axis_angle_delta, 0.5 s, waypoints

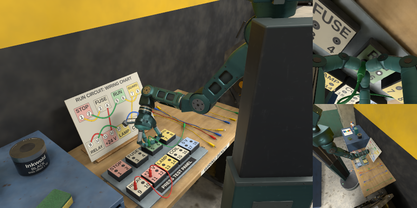R 233 386 48, -17 -9 -98, 85 -52 -10, 13, tips 0 -16 136, 10 6 134, -15 8 135. Base. Camera -655 310 757, 87 3 -48, 1 -100 -4

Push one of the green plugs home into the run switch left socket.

position: -0.3 -0.2 0.6; rotation: 0.45 -0.89 0.06 9.2; gripper: 1.7; thumb: 0.0 -0.1 0.0; index: 0.5 0.3 0.2; middle: 0.0 0.0 0.1
base: 0.0 0.0 0.0
